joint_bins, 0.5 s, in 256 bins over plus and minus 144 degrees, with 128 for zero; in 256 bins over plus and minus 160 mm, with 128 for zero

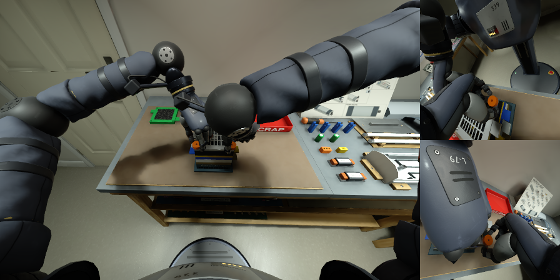R joints 127 20 -103 129 89 -94 132, 394 -63 152, 1 0 -100, 88 -47 1, 18, tips 15 24 124, 15 70 125, 6 43 74, -10 40 66, -21 39 60. L joints 92 30 -76 99 128 -89 -65, 397 40 153, 0 0 -100, 75 66 0, 18, tips 15 -23 125, 15 -70 126, 7 -43 74, -10 -41 66, -21 -39 59. Torso joints 616. Base. Head 0 48. Camera 129 1 466, 67 0 -74, 0 -100 0

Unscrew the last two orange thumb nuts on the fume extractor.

129 123 126 123 136 125 140 0 129 137 125 129 120 125 128 128 126 128 128 126 128 128 126 127 123 129 124 129 119 116 0 128 122 126 129 134 126 128 128 126 128 128 126 128 128 126 128 128 128 128 128 128
